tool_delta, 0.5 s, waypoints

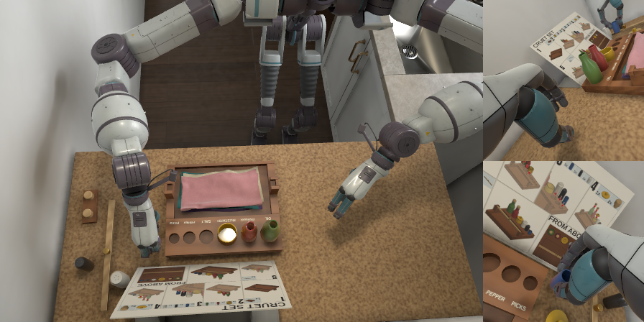R -215 1104 244, 2 100 -2, 4 -2 -100, 21, tips 21 36 153, 30 78 155, 6 78 155. L 329 1082 348, -19 95 -24, 61 30 74, 40, tips 21 -28 153, 30 -88 155, 6 -88 154. Base. Camera 1214, 3 91 41, 100 -3 0

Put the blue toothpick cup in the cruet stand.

R544485507500500500484t502511497i499493498m500495498 L500500500500500500501t500500500i500501500m500500500 B500500500
